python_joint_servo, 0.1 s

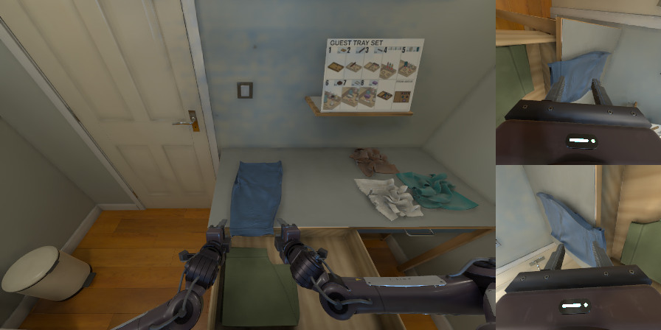R joints 42 55 -107 125 49 -54 -34, 428 -120 911, 79 15 -59, -60 4 -80, 53. L joints -3 38 -61 124 49 -46 -68, 423 87 912, 80 -13 -59, 60 5 80, 52. Torso joints 798. Base. Head 0 43. Camera 137 0 1514, 73 0 -68, 0 -100 0
right.servo_j([0.729, 0.962, -1.861, 2.188, 0.852, -0.941, -0.589])
right.gripper.move(0.053)
left.servo_j([-0.050, 0.670, -1.070, 2.162, 0.847, -0.810, -1.179])
left.gripper.move(0.052)
torso.move(0.798)
base.move(0.000, 0.000, 0.000)
head.move(0.001, 0.750)

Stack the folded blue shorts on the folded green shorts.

right.servo_j([0.683, 0.866, -1.941, 2.109, 1.098, -0.862, -0.795])
right.gripper.move(0.055)
left.servo_j([-0.063, 0.662, -1.129, 2.103, 0.901, -0.682, -1.233])
left.gripper.move(0.054)
